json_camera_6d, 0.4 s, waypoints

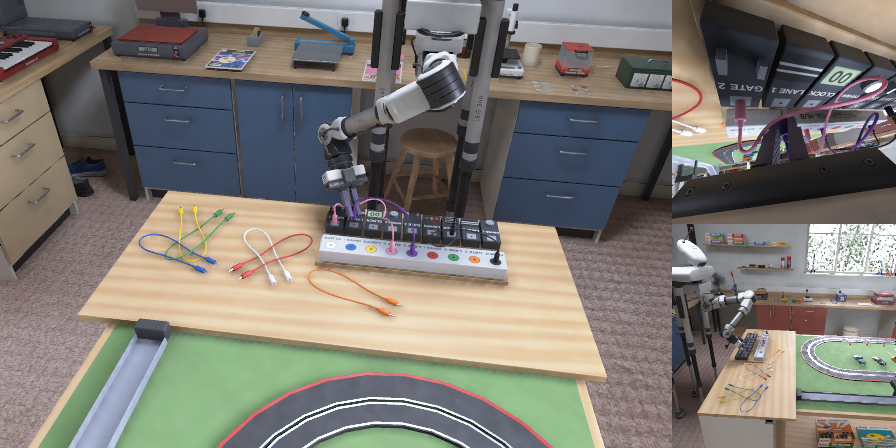R 48 -32 1433, 25 96 -9, 92 -21 32, 12. Base. Camera 890, 2 -81 -58
{"arm": {"position": [0.048, -0.032, 1.433], "rotation": [-0.287, 0.163, 0.944, 0.924, -0.213, 0.317], "gripper": 0.012}, "base": [0.000, 0.000, 0.000]}

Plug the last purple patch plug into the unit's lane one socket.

{"arm": {"position": [0.048, -0.024, 1.438], "rotation": [-0.301, 0.108, 0.947, 0.924, -0.213, 0.318], "gripper": 0.000}, "base": [0.000, 0.000, 0.000]}
